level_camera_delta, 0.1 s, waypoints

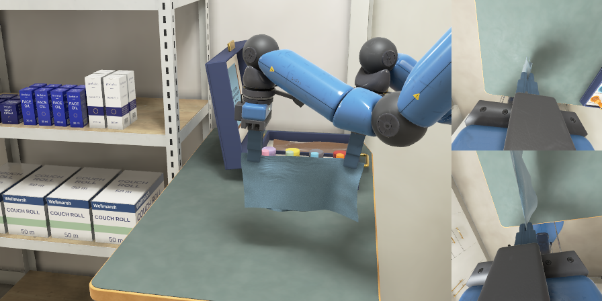R 254 429 1131, -22 97 -12, 23 17 96, 3. L 54 427 1176, -6 100 1, 23 0 97, 3. Base. Camera 661, -1 33 94, 100 2 0

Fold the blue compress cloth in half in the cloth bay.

R500500500500500500502 L500500501500500500503 B506406501
